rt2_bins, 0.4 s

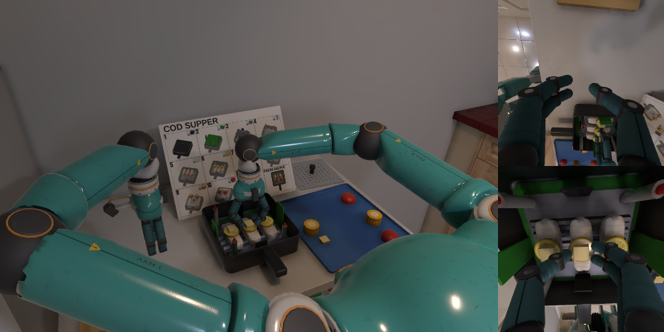R 538 29 63, 0 0 -100, -7 -100 0, 28, tips 0 -22 146, 12 23 146, -12 22 147. L 467 305 164, 0 -1 -100, 100 -8 0, 24, tips 0 20 145, 12 -20 147, -12 -20 146. Base. Camera -142 393 712, 75 -40 -52, -47 -88 0

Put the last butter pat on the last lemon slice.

0 128 128 131 128 128 128 188 128 127 128 128 127 128 128 128 128 128 128 128 128 128 128 207 128 128 128 128 128 128 128 128 128 128 128 128
